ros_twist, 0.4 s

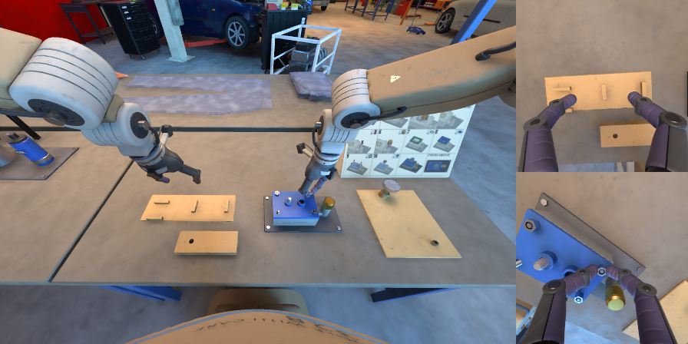R 417 -162 79, 0 0 -100, 55 -84 0, 8, tips 0 -13 146, 0 12 147. L 411 217 143, 31 0 -95, -2 -100 0, 72, tips 0 45 146, 0 -44 147. Base. Head 0 48. Camera 107 1 518, 67 0 -75, 0 -100 0

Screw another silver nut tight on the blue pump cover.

right_twist: {linear: {x: 0.001, y: 0.000, z: 0.000}, angular: {x: 0.00, y: 0.01, z: -2.21}}
right_gripper: {position: 0.000}
right_thumb: {thumb_x: 0.000, thumb_y: 0.004, thumb_z: -0.003}
right_index: {index_x: 0.000, index_y: -0.011, index_z: -0.006}
left_twist: {linear: {x: 0.000, y: 0.000, z: 0.000}, angular: {x: 0.00, y: 0.00, z: 0.00}}
left_gripper: {position: 0.071}
left_thumb: {thumb_x: 0.000, thumb_y: 0.000, thumb_z: 0.000}
left_index: {index_x: 0.000, index_y: 0.000, index_z: 0.000}
cmd_vel: {linear: {x: 0.000, y: 0.000}, angular: {z: 0.000}}
head: {pan: 0.00, tilt: 0.00}
